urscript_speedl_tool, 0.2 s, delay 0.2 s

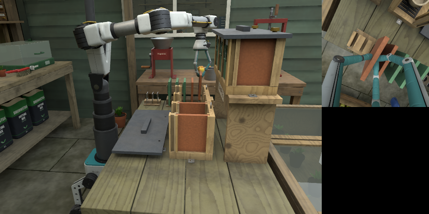R 222 316 1335, -2 99 -17, -99 0 12, 6, tips 0 -14 199, 5 5 197, -5 5 197. Base. Camera 500, -1 36 93, 100 2 0

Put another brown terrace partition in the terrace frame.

speedl(in_tool([0.113, 0.016, -0.121, 0.09, -0.07, -0.65]), a=5)
rq_move(242)
set_thumb([0.000, 0.000, 0.000])
set_index([-0.040, 0.022, -0.011])
set_middle([0.040, 0.022, -0.011])
set_base([0.000, 0.000, 0.00])
